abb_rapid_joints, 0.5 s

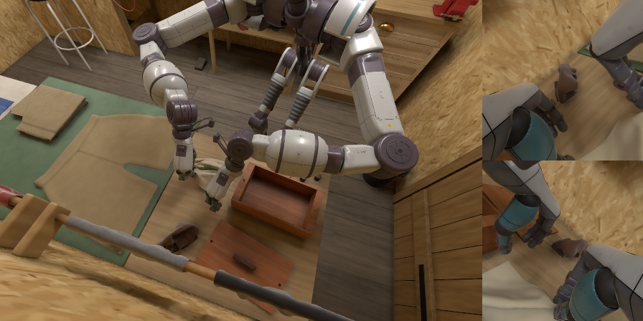R joints 101 38 -78 106 -128 65 -138, 768 -19 879, 1 0 -100, 88 47 1, 0, tips 21 46 155, 29 62 155, 6 60 154. L joints 105 45 -84 110 43 -77 74, 769 129 868, -1 0 -100, -100 -9 1, 40, tips 22 -28 153, 30 -88 154, 5 -88 154. Torso joints 397. Camera 974 356 1690, -40 -27 -88, -59 81 2
T_ROB_R: MoveAbsJ [101.5,38.0,-77.8,105.6,-128.1,65.2,-138.4], vmax, fine, tool0;
T_ROB_R: g_MoveTo 0.0;
T_ROB_R: Set_thumb [20.7,46.5,154.5];
T_ROB_R: Set_index [29.2,61.9,154.6];
T_ROB_R: Set_middle [6.4,59.7,154.4];
T_ROB_L: MoveAbsJ [105.1,44.8,-84.1,109.8,43.4,-77.5,74.1], vmax, fine, tool0;
T_ROB_L: g_MoveTo 40.0;
T_ROB_L: Set_thumb [21.6,-27.8,153.3];
T_ROB_L: Set_index [29.8,-88.2,154.3];
T_ROB_L: Set_middle [5.4,-88.3,154.4];
Set_torso [396.7];

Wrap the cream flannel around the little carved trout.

T_ROB_R: MoveAbsJ [102.0,39.4,-77.4,107.8,-127.3,66.3,-138.0], vmax, fine, tool0;
T_ROB_R: g_MoveTo 0.5;
T_ROB_R: Set_thumb [25.4,80.8,140.5];
T_ROB_R: Set_index [28.6,40.5,145.2];
T_ROB_R: Set_middle [6.8,51.2,149.8];
T_ROB_L: g_MoveTo 39.8;
T_ROB_L: Set_thumb [21.5,-27.9,153.3];
T_ROB_L: Set_index [29.7,-88.7,154.2];
T_ROB_L: Set_middle [5.5,-88.1,154.9];
